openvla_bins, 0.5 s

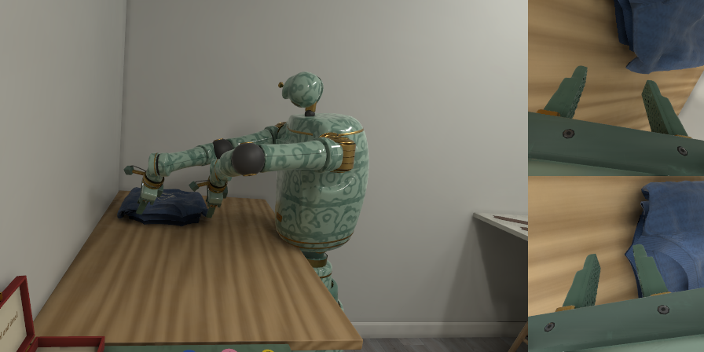R -438 106 1445, -48 69 55, -13 -67 73, 38. L -206 117 1529, -29 66 69, -12 -75 66, 63. Base. Camera 1319, 11 -98 -19

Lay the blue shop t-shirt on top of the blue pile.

122 138 144 141 134 133 88 119 138 150 139 135 133 145 128 128 128
